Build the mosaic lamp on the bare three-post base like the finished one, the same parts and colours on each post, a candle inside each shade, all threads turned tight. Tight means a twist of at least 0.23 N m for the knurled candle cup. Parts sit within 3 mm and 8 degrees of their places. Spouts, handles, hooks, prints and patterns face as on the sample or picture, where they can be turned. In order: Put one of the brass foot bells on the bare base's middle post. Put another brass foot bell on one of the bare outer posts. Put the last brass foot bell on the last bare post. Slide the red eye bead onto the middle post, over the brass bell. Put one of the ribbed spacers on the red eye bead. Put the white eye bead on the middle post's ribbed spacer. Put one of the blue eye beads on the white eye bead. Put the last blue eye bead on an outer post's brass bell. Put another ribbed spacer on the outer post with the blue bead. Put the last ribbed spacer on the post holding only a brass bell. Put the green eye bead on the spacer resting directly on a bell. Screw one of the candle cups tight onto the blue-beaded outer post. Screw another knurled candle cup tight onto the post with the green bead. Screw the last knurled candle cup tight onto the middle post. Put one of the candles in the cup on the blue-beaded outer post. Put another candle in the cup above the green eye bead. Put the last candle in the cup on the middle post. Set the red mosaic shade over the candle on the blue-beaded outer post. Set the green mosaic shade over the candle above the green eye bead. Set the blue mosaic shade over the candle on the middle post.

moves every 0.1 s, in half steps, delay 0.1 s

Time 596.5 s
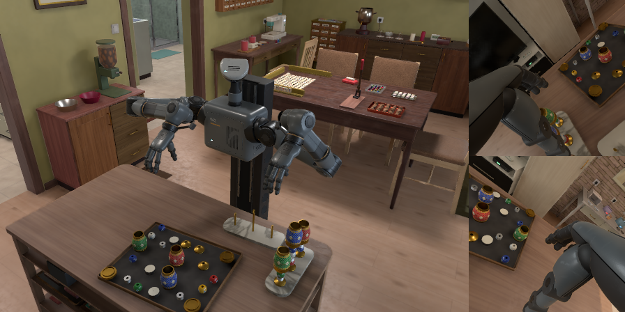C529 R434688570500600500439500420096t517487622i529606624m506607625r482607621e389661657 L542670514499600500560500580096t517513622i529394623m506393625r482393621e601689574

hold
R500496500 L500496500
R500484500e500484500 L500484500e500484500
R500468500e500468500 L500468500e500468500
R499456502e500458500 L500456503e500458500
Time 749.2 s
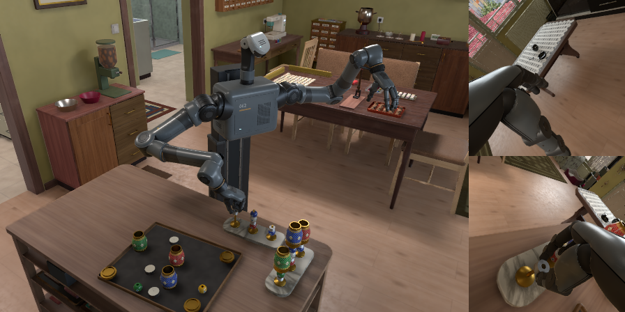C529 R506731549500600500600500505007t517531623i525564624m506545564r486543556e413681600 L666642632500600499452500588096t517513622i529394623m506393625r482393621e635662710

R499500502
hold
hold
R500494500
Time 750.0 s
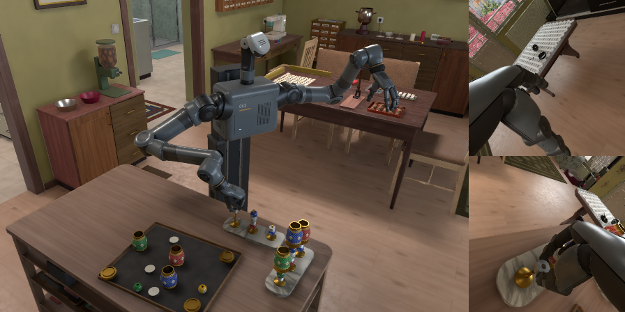C529 R506727549500600500600500505007t517531623i525564624m506545564r486543556e412680600 L665642632500600499452500588096t517513622i529394623m506393625r482393621e635662710

R500482500
hold
hold
hold
R500502500
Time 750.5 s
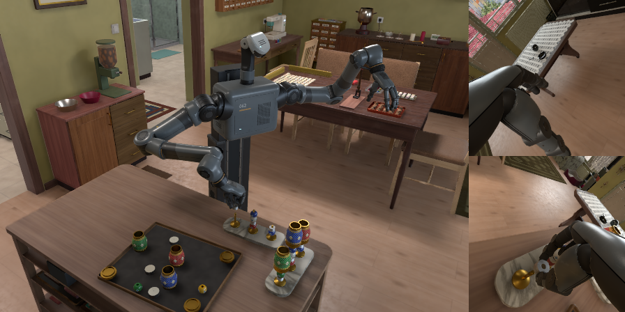C529 R506725549500600500600500505007t517531623i525564624m506545564r486543556e412679599 L665642632500600499452500588096t517513622i529394623m506393625r482393621e635662710

R500506500
R500510500
R502510501497500500500
R502510501
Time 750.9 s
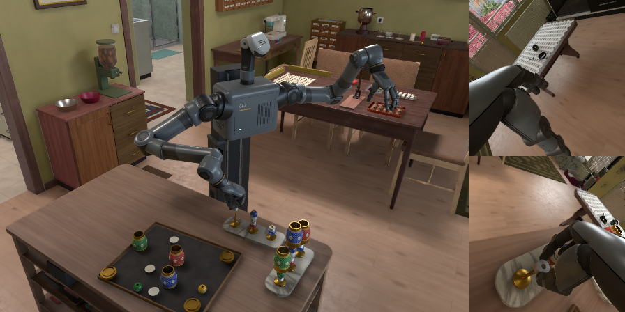C529 R506726549500600499600500505007t517531623i525564624m506545564r486543556e412680600 L665642632500600499452500588096t517513622i529394623m506393625r482393621e635662710

R500512500500500500500
R500512500
R500510500
R500510500
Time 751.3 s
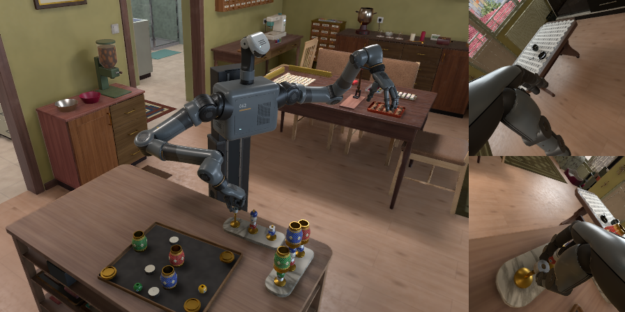C529 R506729549500600499600500505007t517531623i525564624m506545564r486543556e412681600 L665642632500600499452500588096t517513622i529394623m506393625r482393621e635662710

R500512500
R500512500
R500510500
R500508500
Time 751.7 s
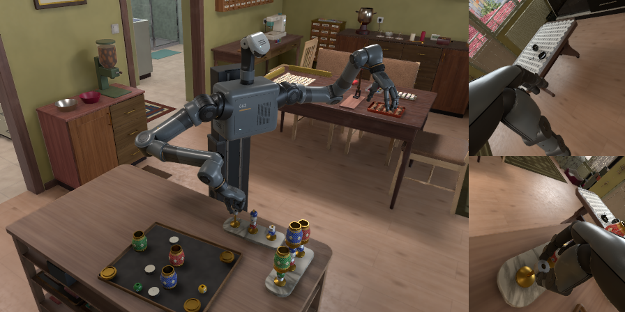C529 R506731549500600499600500505007t517531623i525564624m506545564r486543556e412681600 L665642632500600499452500588096t517513622i529394623m506393625r482393621e635662710

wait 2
R500500500
hold
R499502502
R500510500
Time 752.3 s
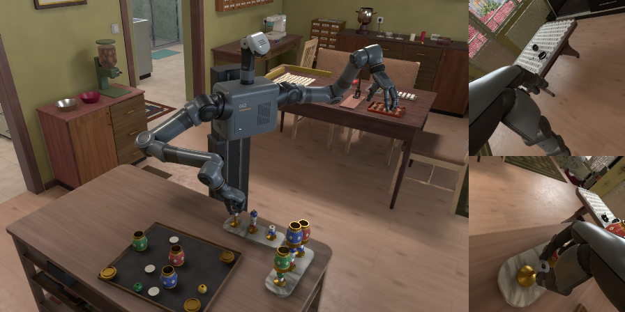C529 R506732549500600499600500505007t517531623i525564624m506545564r486543556e413682600 L665642632500600499452500588096t517513622i529394623m506393625r482393621e635662710

R500520500
R500534500
R500538500t502511497
R500530500
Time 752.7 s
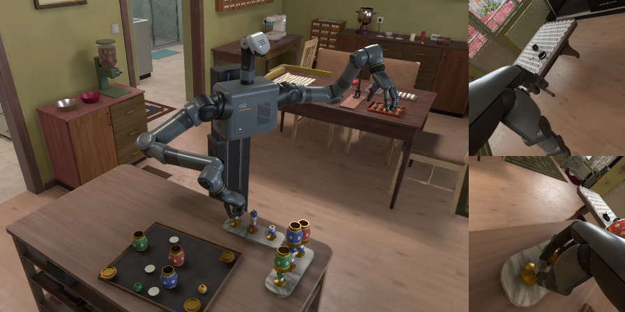C529 R506738549500600499600500505007t517531623i525564624m506545564r486543556e413683601 L665642632500600499452500588096t517513622i529394623m506393625r482393621e635662710

R500518500
R499510502
hold
hold
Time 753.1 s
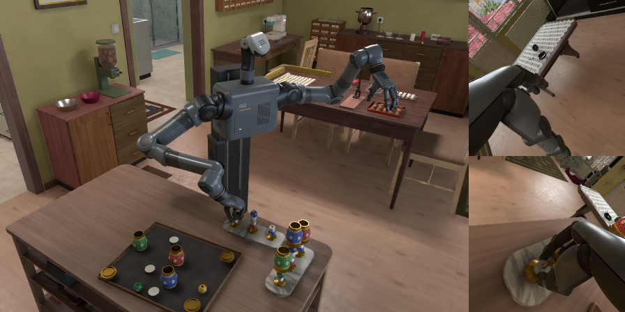C529 R506742549500600499600500505007t516531623i525564624m506545564r486543556e414685601 L665642632500600499452500588096t517513622i529394623m506393625r482393621e635662710

R500498500
hold
Rt503509498i499490497
R500500500t501504499i500496499
R500502500t500499500i500501500
Rt500499500i500501500
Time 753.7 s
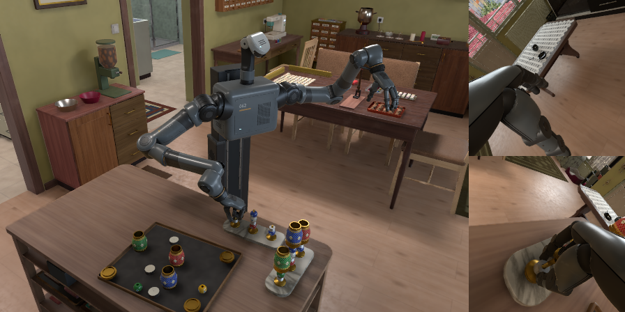C529 R506742549500600499600500505008t516530623i525564624m506545564r486543556e414685601 L665642632500600499452500588096t517513622i529394623m506393625r482393621e635662710

R500498500t500499500i500502500
R500484500t500498500i500502500
R498468499t500495500i500504500m500500501
R495446493t501491500i501508500m500499505r500499504
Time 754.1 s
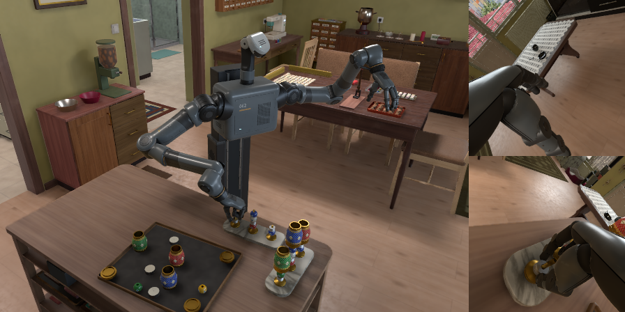C529 R506740549500600499600500505010t516529623i525566624m506545564r486543556e414684601 L665642632500600499452500588096t517513622i529394623m506393625r482393621e635662710

R491430482t501492500i501506500m500499507r500499505
R475442454500508500500m500499507r500499505
R458464422500520500500t500497500m500500506r500499505
R446480407500526500500i500501500r500499505
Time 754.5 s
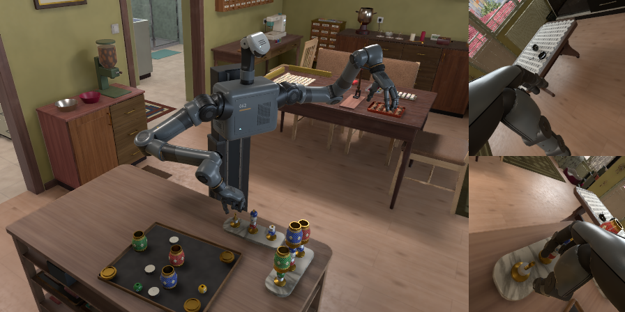C529 R504728544500600499600500503022t517520623i526573625m506543571r487542561e412680599 L666642632500600499452500588096t517513622i529394623m506393625r482393621e635662710

R442486406500530500500r500499504
R438490408500532500500r500499503
R435492411500530500500m500500501
R431494413500530500500
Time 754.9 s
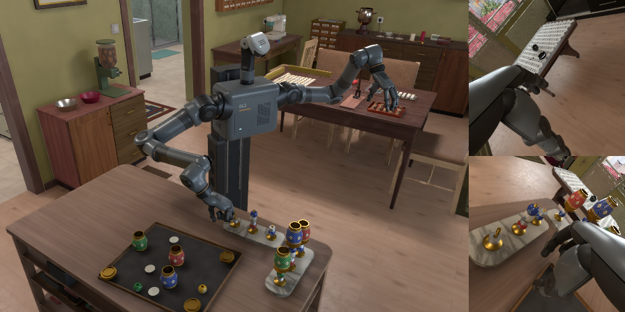C529 R489724522500600499598500478024t517519623i526574625m506544574r487540566e413679596 L665642632500600499452500588096t517513622i529394623m506393625r482393621e635662710

R429494416499530502500
R426498419499530502500
R425498421499532502500
R422500424500532500500
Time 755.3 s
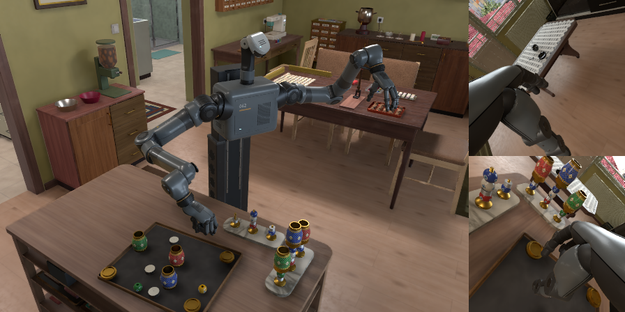C529 R475723505500600499591500459024t517519623i526574625m506543575r487540567e414678593 L665642632500600499452500588096t517513622i529394623m506393625r482393621e635662710

R418502426500530500500
R416504429499530502500
R415506431499530502500
R412510434499532502500
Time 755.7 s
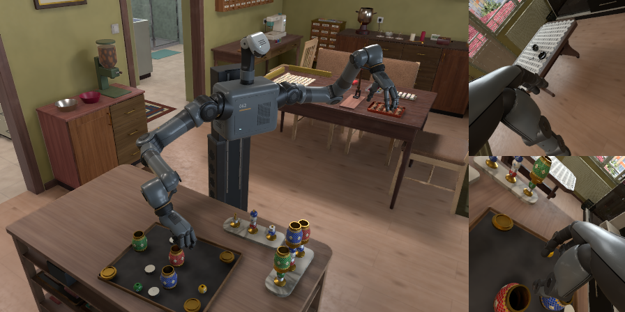C529 R458723489500600500579500439024t517519623i526574625m506543575r487540567e417677588 L665642632500600499452500588096t517513622i529394623m506393625r482393621e635662710

R410514437499532502500
R409520441499530502500
R410526445499530502500
R418534452499528502500
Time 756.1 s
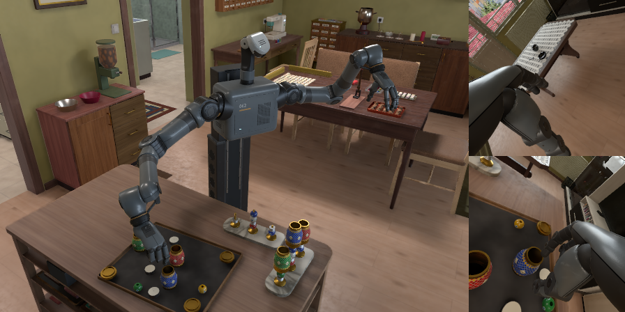C529 R438726475500600500563500422024t517519623i526574625m506543575r487540567e422677581 L665642632500600499452500588096t517513622i529394623m506393625r482393621e635662710

R430542459499526502500
R455544473499516502500
R479538488497506503500
R493522497
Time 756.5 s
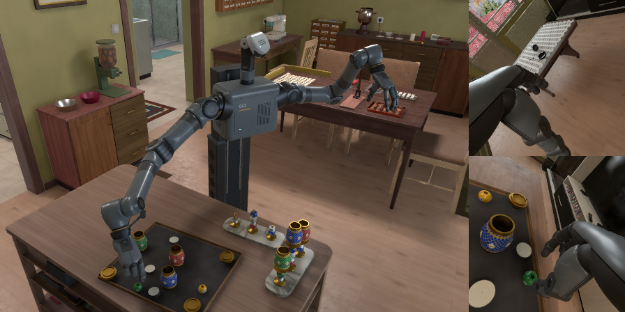C529 R423736467501600500547500412024t517519623i526574625m506543575r487540567e432677571 L665642632500600499452500588096t517513622i529394623m506393625r482393621e635662710

hold
hold
hold
R501508498
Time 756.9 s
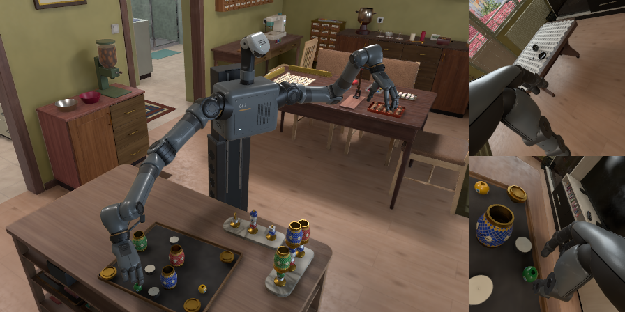C529 R422737466500600499547499412024t517519623i526574625m506543575r487540567e432677571 L665642632500600499452500588096t517513622i529394623m506393625r482393621e635662710

R501518498
R501530498
R500538500
R500534500
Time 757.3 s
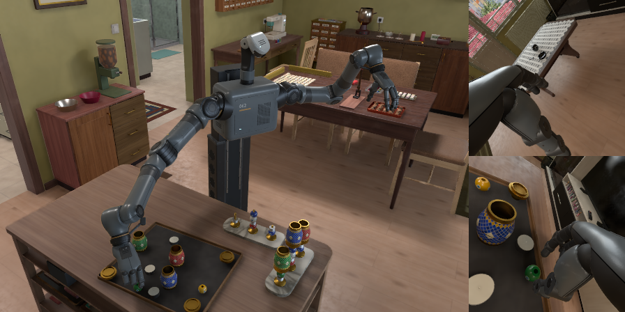C529 R422741466500600499547500412024t517519623i526574625m506543575r487540567e435678570 L665642632500600499452500588096t517513622i529394623m506393625r482393621e635662710

R500522500
R500510500
hold
hold
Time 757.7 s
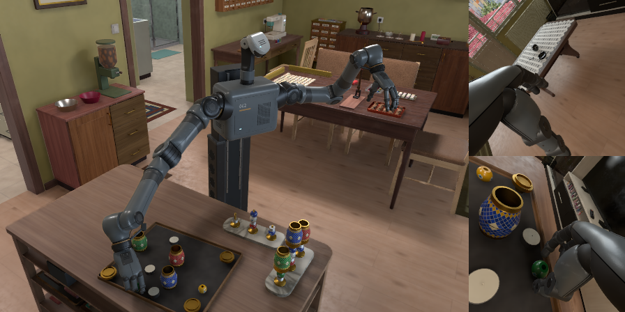C529 R422747466500600499547500412024t517519623i526574625m506543575r487540567e438678567 L665642632500600499452500588096t517513622i529394623m506393625r482393621e635662710

hold
R497502503
R495504506
R495504506
R494504508
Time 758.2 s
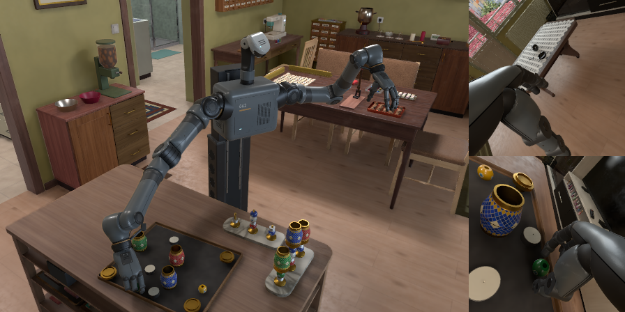C529 R422747467500600499547500412024t517519623i526574625m506543575r487540567e437679568 L665642632500600499452500588096t517513622i529394623m506393625r482393621e635662710

R494502508
R494500508
R492500509
R492500509
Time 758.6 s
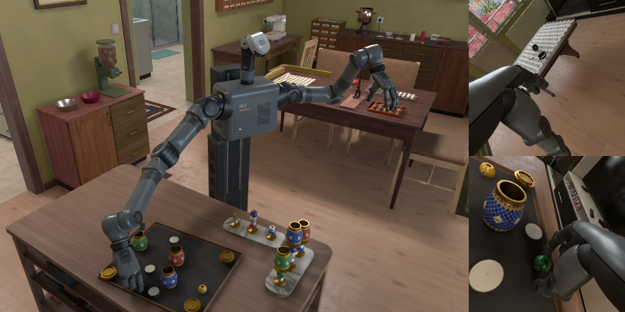C529 R420747469500600499547499412024t517519623i526574625m506543575r487540567e435680571 L665642632500600499452500588096t517513622i529394623m506393625r482393621e635662710

R492500509
R494498511
R494500511
R494500508
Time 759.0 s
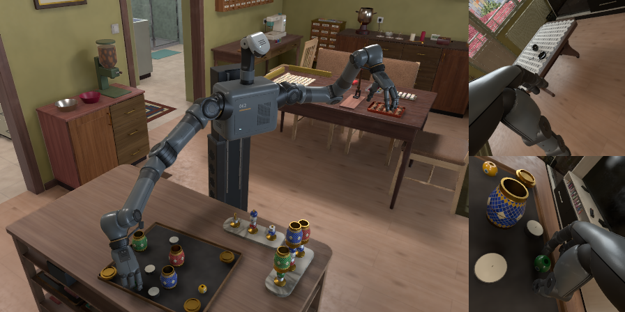C529 R419747470500600499547500412024t517519623i526574625m506543575r487540567e432680573 L665642632500600499452500588096t517513622i529394623m506393625r482393621e635662710

R500500500
R505500494
R505500494
hold
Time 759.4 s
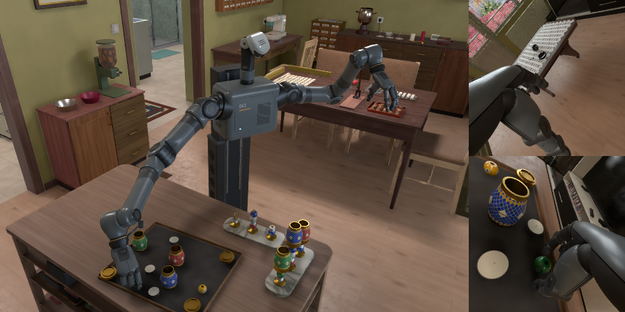C529 R419748471500600499547499412024t517519623i526574625m506543575r487540567e432681573 L665642632500600499452500588096t517513622i529394623m506393625r482393621e635662710

hold
R500500497501502498500t500501500
R501502496t500505500i500496500
hold
